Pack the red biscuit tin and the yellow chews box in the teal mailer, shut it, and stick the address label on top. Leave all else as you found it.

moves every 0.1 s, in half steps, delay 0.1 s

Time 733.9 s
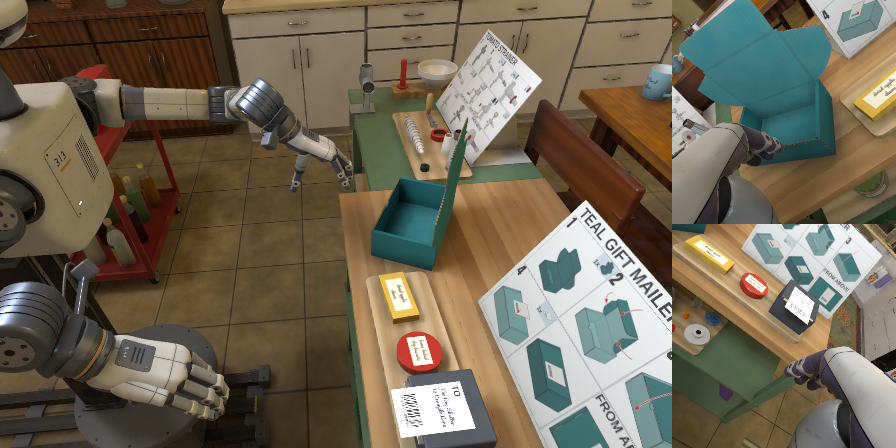C542 R441642323500600500600500508096t515488623i521606624m504606625r487607622l472604602e339571306 L487643442500600500400500492096t515512623i521394624m504394625r487393622l472396602e426627509

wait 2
Li501500500r500511501l500502501
Li502500500m501500500r500542494l502524507
Li502500500m502500500r502563467l506554496
Lr503549448l507560468
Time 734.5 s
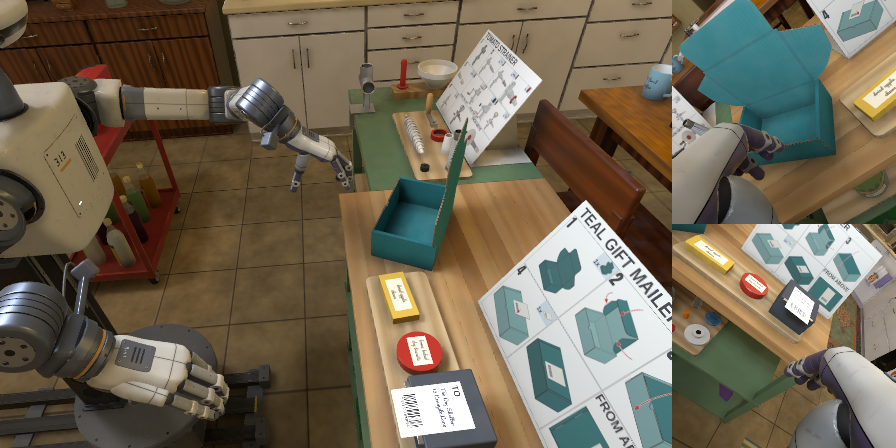C542 R441642323500600500600500508096t515488623i521606624m504606625r487607622l472604602e339571306 L487643442500600500400500492096t515512623i523395624m505394625r487425619l473413608e426627509

Ll504536455
Ll501509466
Ll500499488
Lr500499495l501500495
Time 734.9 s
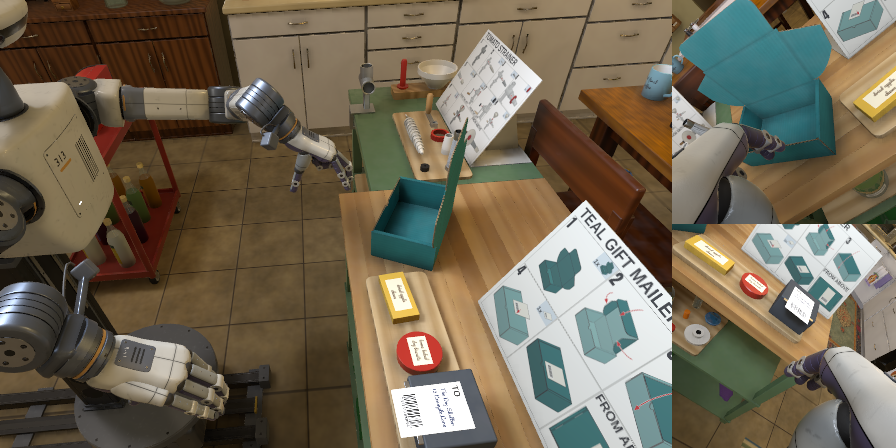C542 R441642323500600500600500508096t515488623i521606624m504606625r487607622l472604602e339571306 L487643442500600500400500492096t515512623i523394624m506394625r490461571l478462564e426627509

Ll501500497
Ri501500500r500489501l500498501 Ll500499497
Ri502500500m501500500r500458494l502476507
Rm502500500r502437467l506446496
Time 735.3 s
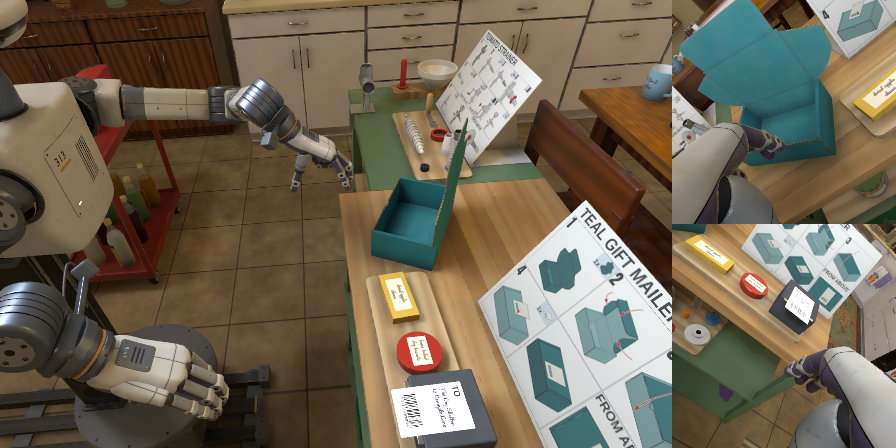C542 R441642323500600500600500508096t515488623i522605624m504606625r487598623l472602604e339571306 L487643442500600500400500492096t515512623i523394624m506394625r490460566l479461560e426627509

Rm502500500r503451448l507440468
Ri501500500l505464455
Rl501491466
Rl500501485
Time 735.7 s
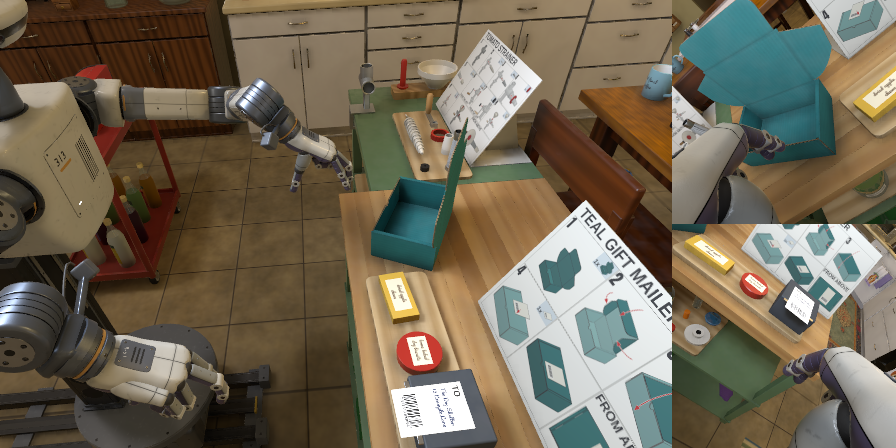C542 R441642323500600500600500508096t515488623i523605624m506606625r490539572l479537569e339571306 L487643442500600500400500492096t515512623i523394624m506394625r490460566l479461560e426627509

Rr500501495
Rl500500497 B505500504
B516500513
B532500526
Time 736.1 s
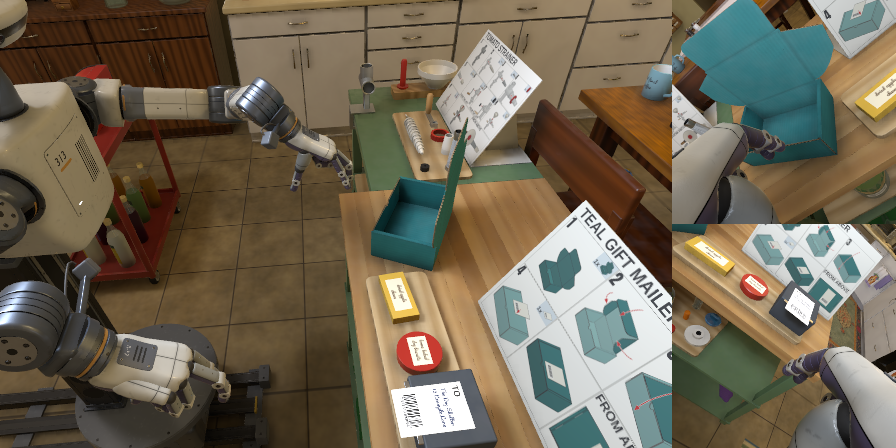C542 R442642324500600500600500509096t515488623i524605624m506606625r490540566l478539560e340571306 L487643444500600500400500491096t515512623i523394624m506394625r490460566l479461560e426627509

B546499537
B554498543
B556496544
B551494542
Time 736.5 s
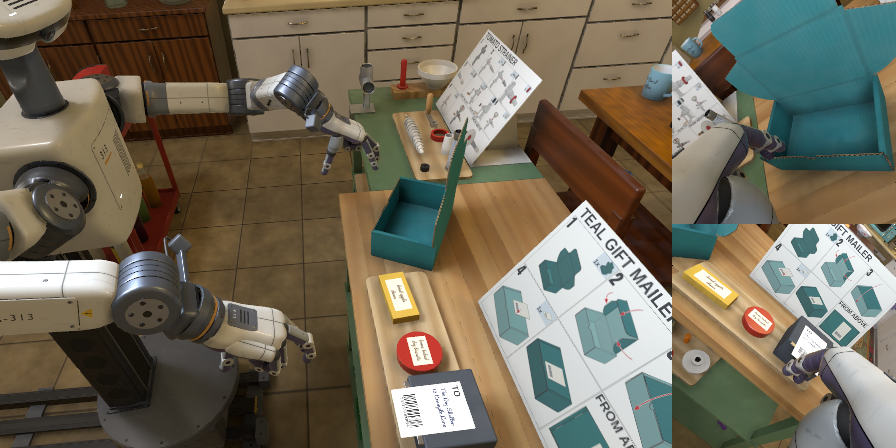C542 R475643339500600500598500520096t515488623i524605624m506606625r490540566l478539559e370571309 L506644463500600500402500480096t515512623i523394624m506394625r490460566l479461560e435627520

B542494536
B529496525
B514498512
hold
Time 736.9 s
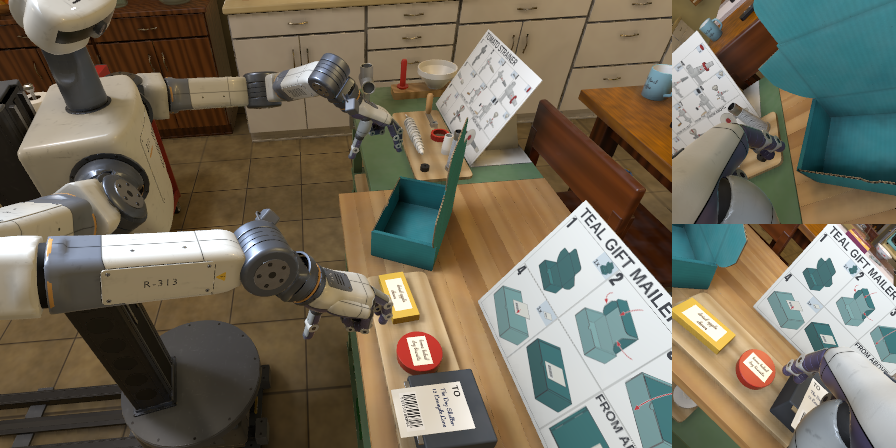C542 R500643352499600500596501529096t515488623i524605624m506606625r490540566l478539559e402571314 L520644479500600500404500471096t515512623i523394624m506394625r490460566l479461560e445627530

hold
hold
hold
hold
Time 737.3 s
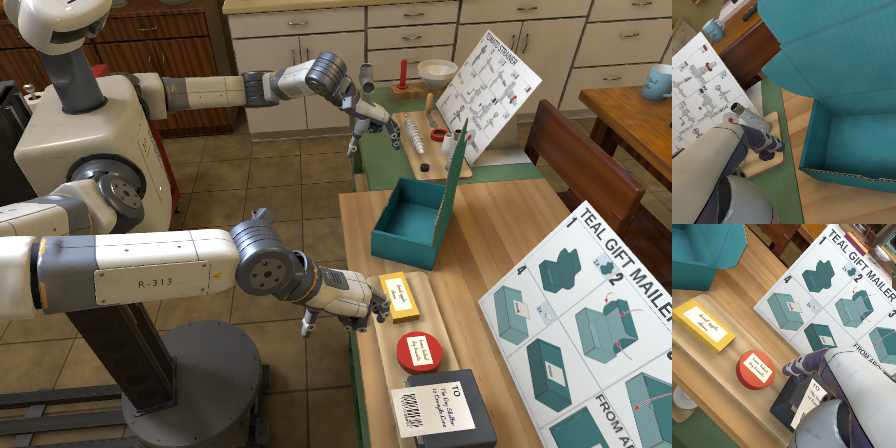C542 R498642351500600500596500529096t515488623i524605624m506606625r490540566l478539559e403571314 L518643478500600500404500471096t515512623i523394624m506394625r490460566l479461560e445627530

hold
hold
hold
hold
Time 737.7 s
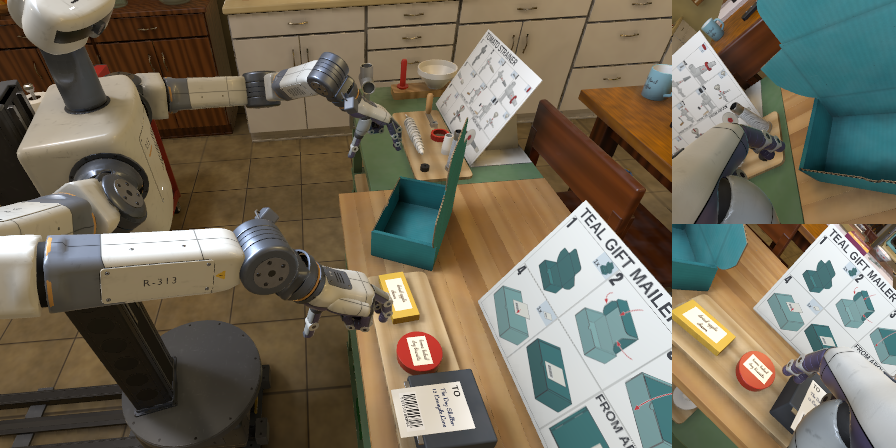C542 R499642352500600500596500529096t515488623i524605624m506606625r490540566l478539559e403571314 L519643478500600500404500471096t515512623i523394624m506394625r490460566l479461560e445627530

hold
R502510545522490508500t500509501i500487501m500491500 L481510508510528503500t500491501i500513501m500509500
R502516589541480516500t500512501i500485501m500488500 L460518514521556506500t500488501i500515501m500512500
R511514617542472518500t500514501i500488500m500488500 L448524520526570506500t500486501i501513500m500512500
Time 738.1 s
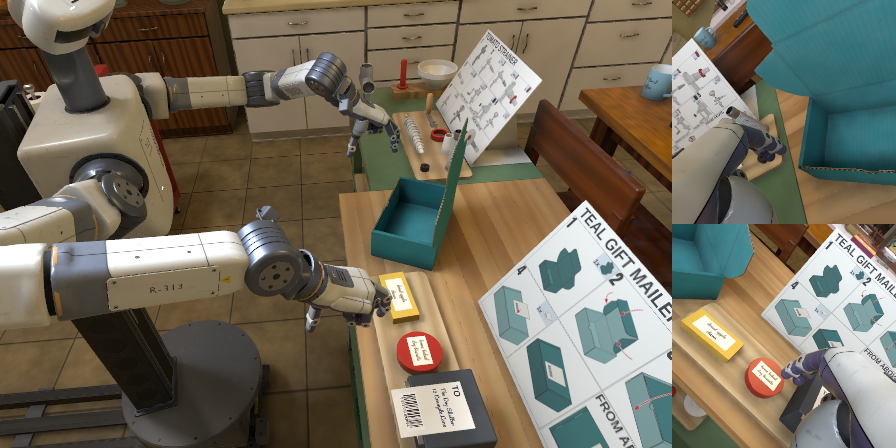C542 R499644358497599510594500533090t515493624i524597626m506601625r490540566l478539559e404574312 L516644479499600505401500483090t515507624i523403626m506399625r490460566l479461560e444627532

R521504617529472518500t500512500i500489500m500488500 L451524519526570503500t500488500i501511500m500512500
R520500593516478515500t500512500i500488500m500488500 L462520518520554504500t500488500i500512500m500512500
R514498563507486511500t500512500i500488500m500488500 L471514513514538501500t500488500i500512500m500512500
R509496546503488505500t500511500i500495500m500488500 L475508508510528500500t500489500i500505500m500512500
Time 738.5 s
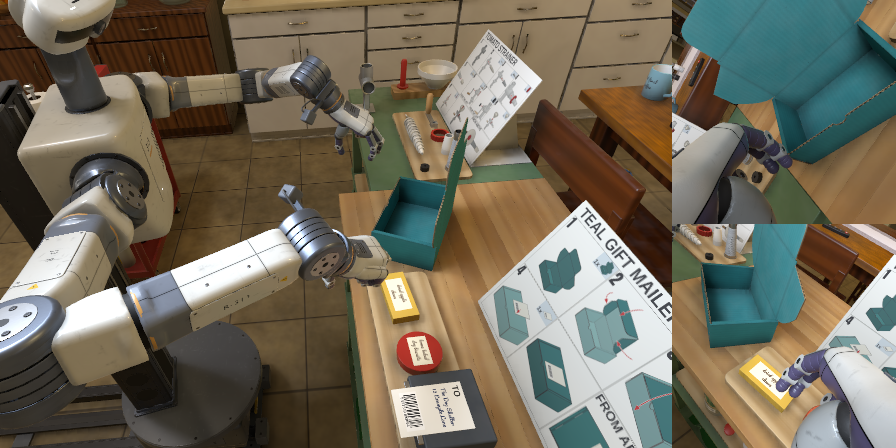C542 R502644379482595525587504549058t515509624i524581626m506585625r490540566l478539559e421594307 L507649484502598521403497525058t515491624i524419625m506415625r490460566l479461560e438629542

R508496538502492504500t500503500i500495500m500495500e564646511 L478506508510526500500t500497500i500505500m500505500
R509496536501494506500t500502500m500495500e574680532 L480508509512528502500t500498500i500503500m500505500e485494521
R516496544499494507500t500503500e587652555 L478510511513530500500t500497500
R519494559495492509500t500505499i500498499m500497499e594598569 L474510510514534499500t500495499i500502499m500503499
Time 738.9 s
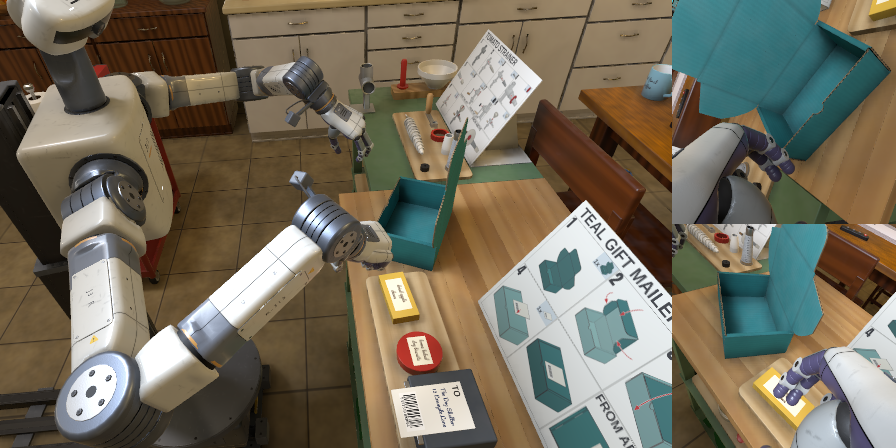C542 R504643387477594526584506554044t515516625i524575626m506576625r490540566l478539559e434621309 L503650486507596528410494544044t515484625i524425625m506424625r490460566l479461560e434629547

R518492569492490509500t500502500i500500499m500499500e593558573 L470512514516538500500t500498500i499500500m500501500
R520490580490490510500i500501500e597540584 L466512516518544500500i500499500
R529494598483496512500 L458516517521554499500
R538494618475502515500 L451518519525564497500
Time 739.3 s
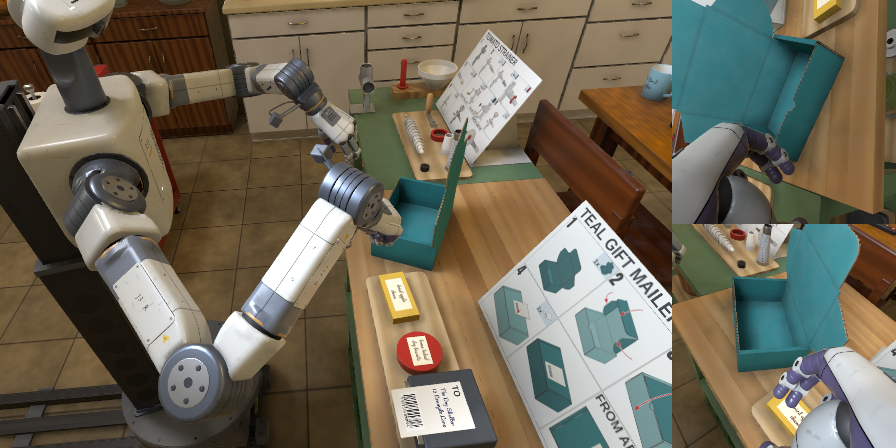C542 R508642401469593519580515558040t515519624i524574625m506574625r490540566l478539559e452636324 L497652489518591536426488566040t515481624i523426625m506426625r490460566l479461560e430629553

R542498629467510515500 L447520524528568497500
R540506631464520509500e593452633 L444520524529570496500
R540516625462532502500e570436616 L444518521528570494500
R541524618464542497500e556428612 L445514517526570493500
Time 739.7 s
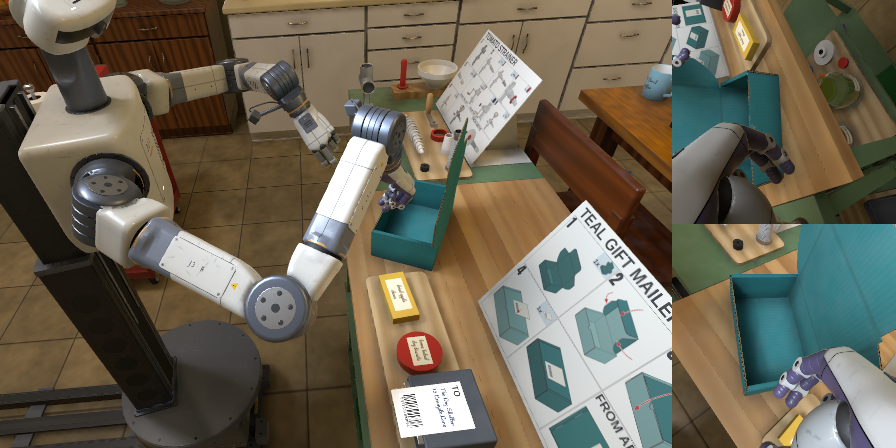C542 R516642426461592501583535544041t515519624i524575625m506574625r490540566l478539559e475634351 L487656493539583540464474590041t515481624i524425625m506426625r490460566l479461560e420629561

R542538617465550492500e542442619 L445514517526572493500
R540548615469554485500 L448516520526572493500
R536558612472558477500 L448516520523572493500
R530566609476562470500 L449514518523572493500
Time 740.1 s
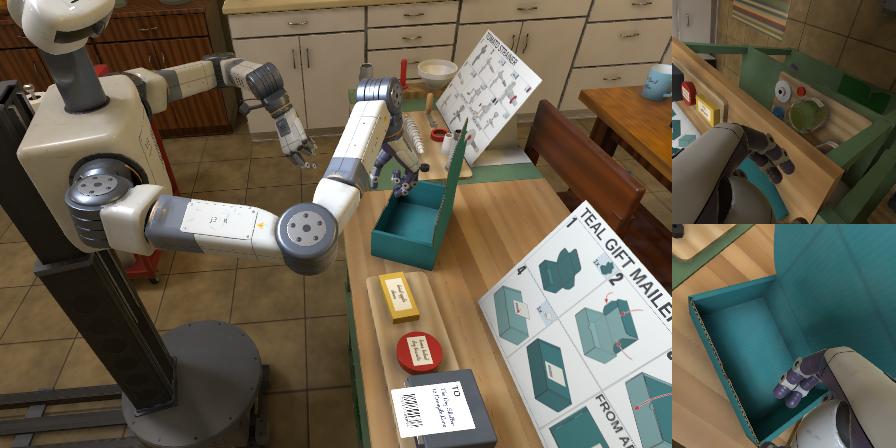C542 R525650450465593492593535504040t515519624i524575625m506574625r490540566l478539559e485622376 L477659497562573529509457590041t515481624i524425625m506426625r490460566l479461560e409628569

R520570602482562465500e492502630 L449512518521572494500
R513566588489554463500e486498610 L451510519519572492500
R508544553495534475500e487500564 L452508521515572491500
Re495498522 L461506520511562493500
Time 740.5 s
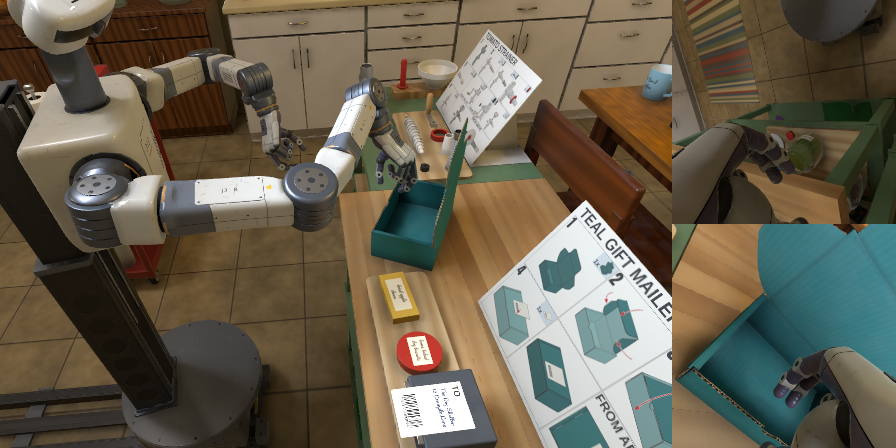C542 R529663469484598490592512463040t515519624i524575625m506574625r490540566l478539559e484621403 L467661500575566504547444568040t515481624i524425625m506426625r490460566l479461560e398626574

L480502509505536497500
hold
hold
hold
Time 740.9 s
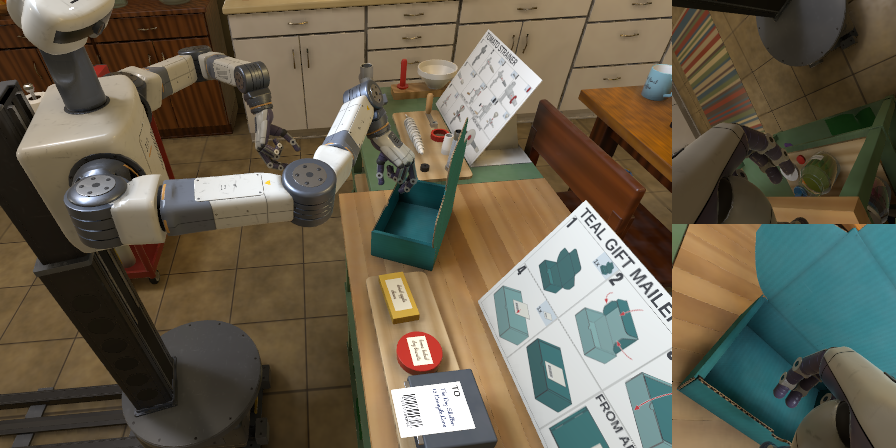C542 R530663469485598491592510461040t515519624i524575625m506574625r490540566l478539559e484621406 L463661501575565489559440554040t515481624i524425625m506426625r490460566l479461560e390625577

hold
hold
R500524497t500509500i500492500m500495500 L500500500
R500546497t500511500i500490500
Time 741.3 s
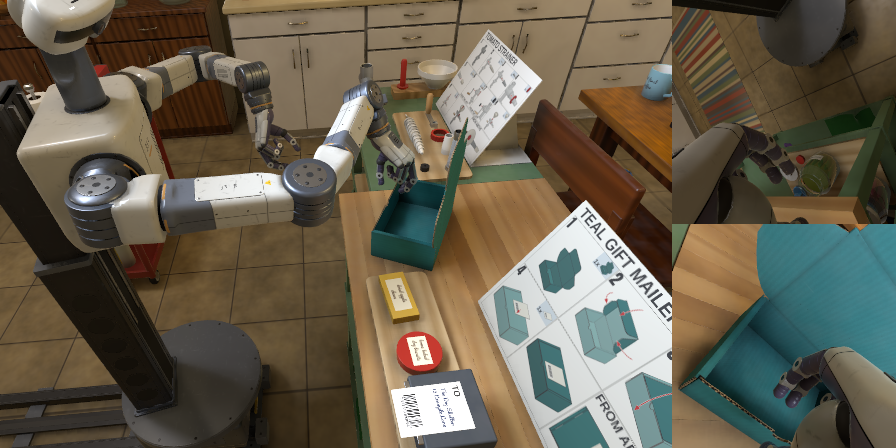C542 R530664469485598491592510461040t515519624i524574625m506574625r490540566l478539559e484621406 L463661501575565489559440554040t515481624i524425625m506426625r490460566l479461560e391625577

R501552498t500505500i500495500m500495500
R500540500t500504500i500496500m500495500
R500532500t500503499i500499500m500498499
R499528502t501512497i499494499m500495498r500501498l501501499
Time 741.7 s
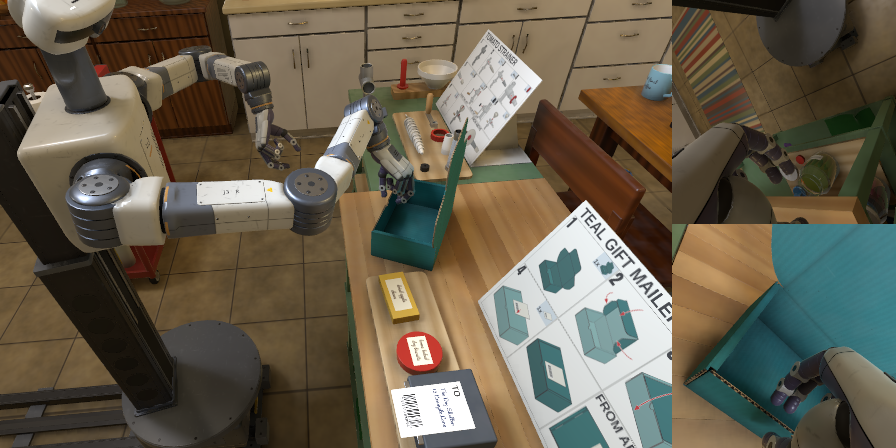C542 R530673469485598491592510461023t515528625i524566625m506567625r490540566l478539559e483625406 L463661501575565489559440554040t515481624i524425625m506426625r490460566l479461560e391625577

R500518500t500504499i500498499m500497499r500500499l501500500
Rt501510497i499495498m500494498r500500498l500501498
Rt500497501i500500501m500501501r500500501l500500501
Rt499493502i501503502
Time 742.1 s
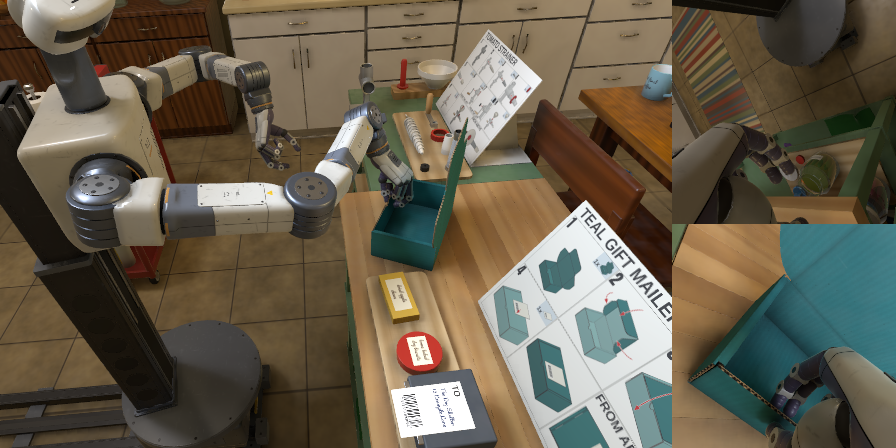C542 R530676469485598491592510461009t516537622i523561624m506561623r490540564l479539558e483628406 L463661501575565489559440554040t515481624i524425625m506426625r490460566l479461560e391625577

Ri501503501
Rt499502501i500495500m500497501
Rt500505500
Rt500506500i500495500m500495500
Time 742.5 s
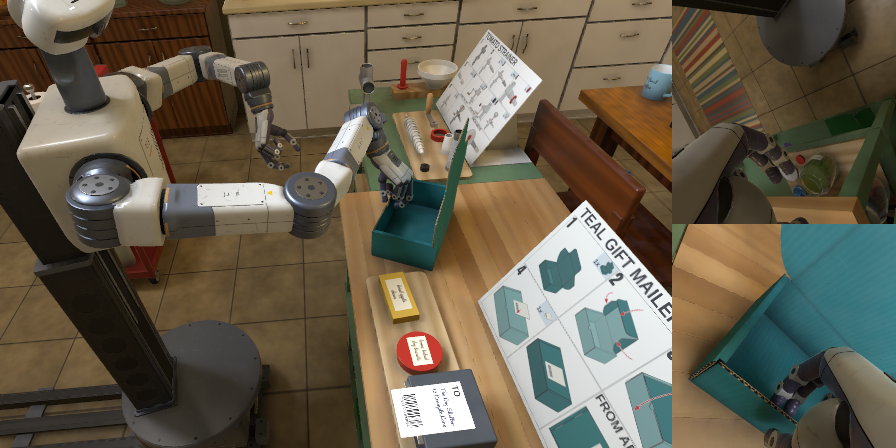C542 R530676469485598491592510461014t515532624i524561626m506563625r490540566l479539560e483628406 L463661501575565489559440554040t515481624i524425625m506426625r490460566l479461560e391625577

Rt500505500i500494500m500495500
Rt500504500i500495500m500495500
Rt500504500i500494500m500495500
Rt500505500i500499500m500495500
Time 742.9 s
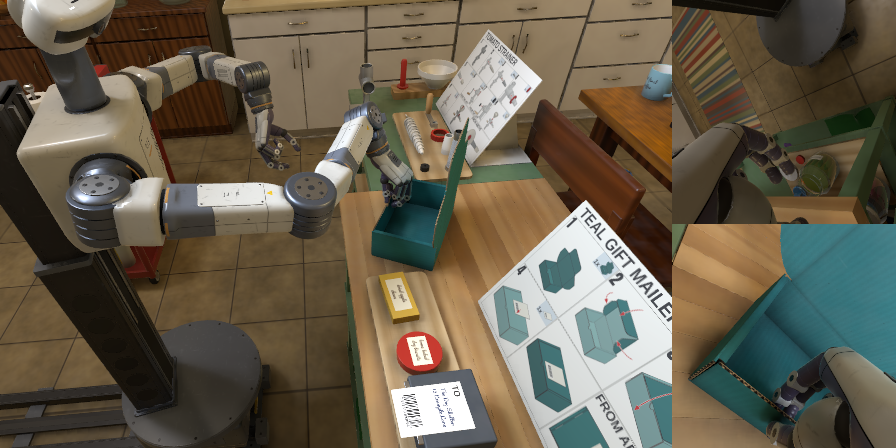C542 R530676469485598491592510461002t515538625i524555626m506556626r490540566l479539560e483628406 L463661501575565489559440554040t515481624i524425625m506426625r490460566l479461560e391625577

Rt500501500i500497499
Rt501511496i498493497m500496497r500500499l500500499
Rt502521490i497487495m499492494r500500497l500500497
Rt504529486i496485493m499489493
Rt504527487r500500497l501501497
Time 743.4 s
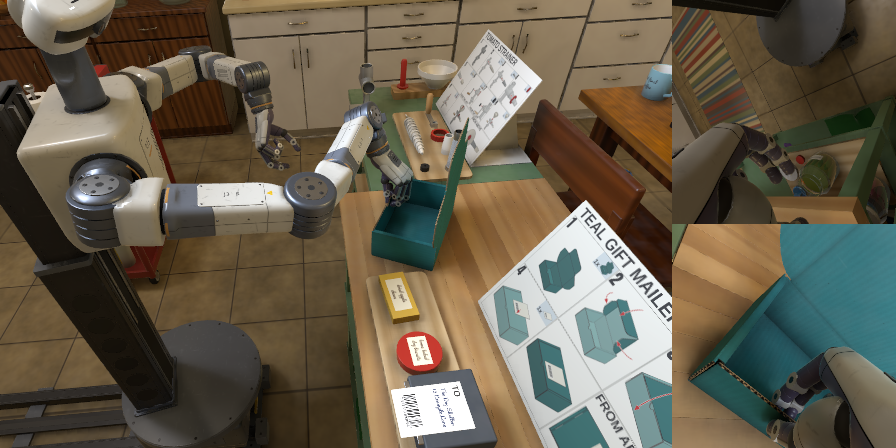C542 R530676469485598491592510461000t515540624i524553626m506553625r490540565l479539558e483628406 L463661501575565489559440554040t515481624i524425625m506426625r490460566l479461560e391625577

R497500497500492500500i496485493r500500497
R488500493500478500500r500500497l501501498
R480500486500466500500r500500497l500500498
R477500484500462500500
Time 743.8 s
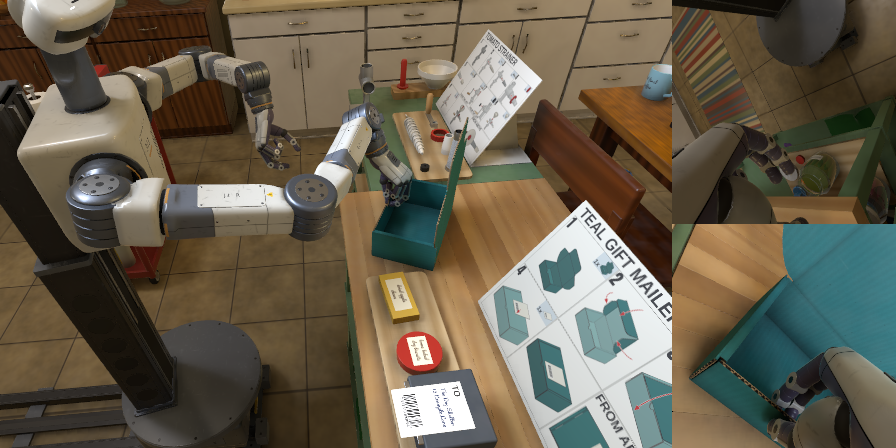C542 R529676469486598490594510467000t515540624i525553625m506553624r490540561l479540555e483628403 L463661501575565489559440554040t515481624i524425625m506426625r490460566l479461560e391625577

R481500482500462500500t503527487r500501497l500500498
R484500482502460501500
R485500480502460501500e504494444
R485500480500462500500r499501499l500501499
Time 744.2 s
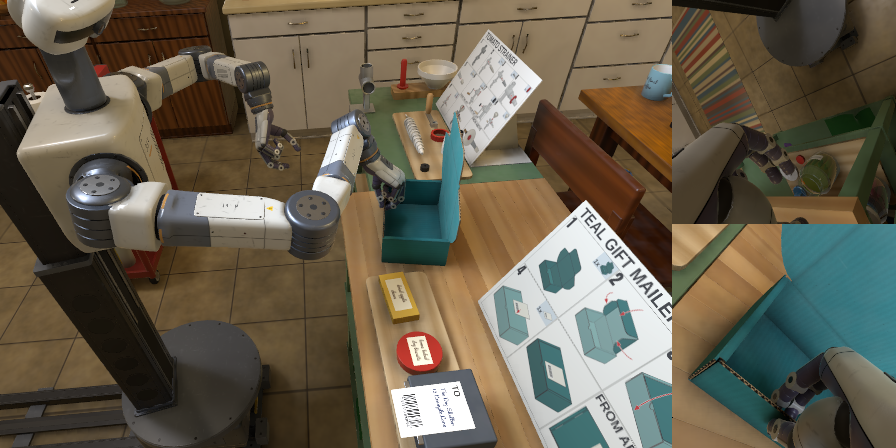C542 R525676465489599486599510494000t515540624i525553625m506553624r491541558l479540553e484629392 L463661501575565489559440554040t515481624i524425625m506426625r490460566l479461560e390625577

R486498479500462500500
R489500478500462503500
R492500478500462503500m500490495r500501499l500501499
R493500477500462500500
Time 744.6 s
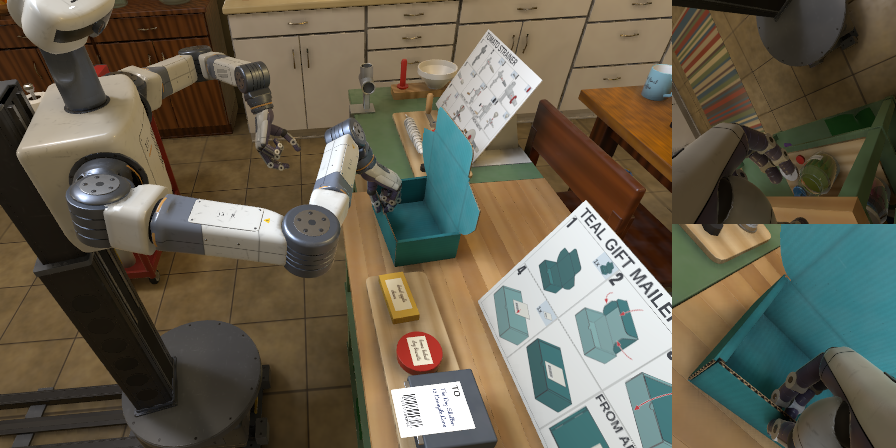C542 R522676461493598484597510521000t515540624i525552625m506553624r490542557l478541552e484628381 L463661501575565489559440554040t515481624i524425625m506426625r490460566l479461560e390625577

R495500475500460500500
R496500476500462500500
R499500476502462501500
R501500477502462501500
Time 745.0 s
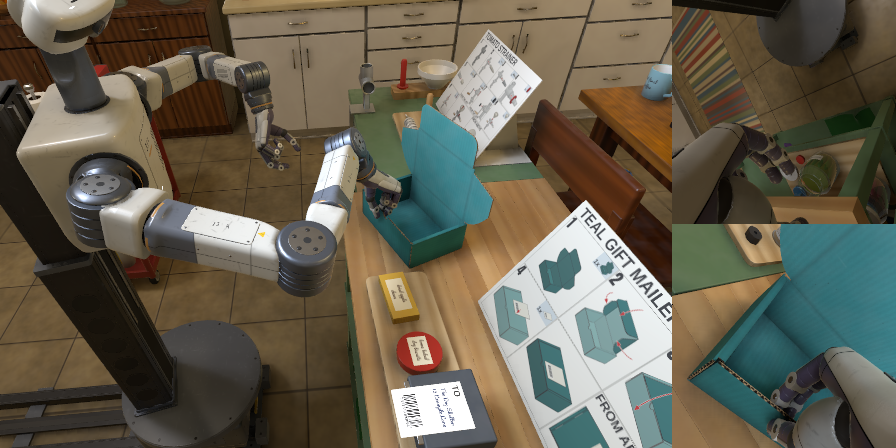C542 R521676456498598483588510546000t516540624i525553625m507553624r490543556l478542551e483628371 L463661501575565489559440554040t515481624i524425625m506426625r490460566l479461560e390625577

R502500476500462500500e490494456
R503500477500460500500e490490458
R506500477500462500500
R507500475500462500500
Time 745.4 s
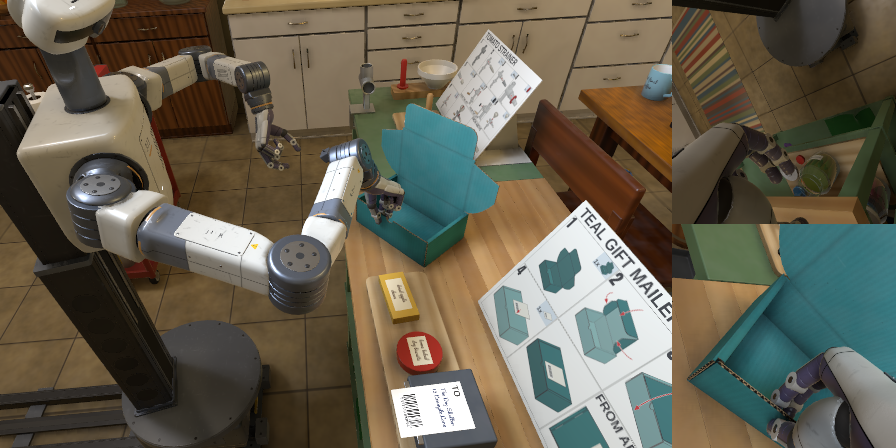C542 R522676451503598483572510568000t516540624i525553625m507553624r490543556l478542551e481627362 L463661501575565489559440554040t515481624i524425625m506426625r490460566l479461560e390625577

R509500476500462503500
R510500478500462503500
R513500477500462500500
R514500480500462500500
